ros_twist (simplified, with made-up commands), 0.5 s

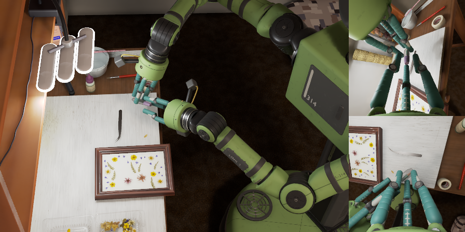R 453 -390 109, 39 0 -92, 12 -99 5, 23. L 444 -342 113, 27 -90 -34, -88 -9 -47, 30. Camera 984 539 1346, -36 -51 -78, -83 56 2

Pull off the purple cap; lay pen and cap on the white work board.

right_twist: {linear: {x: 0.000, y: 0.000, z: 0.000}, angular: {x: 0.00, y: 0.00, z: 0.00}}
right_gripper: {position: 0.000}
left_twist: {linear: {x: 0.001, y: 0.000, z: -0.001}, angular: {x: 0.00, y: 0.00, z: 0.00}}
left_gripper: {position: 0.000}
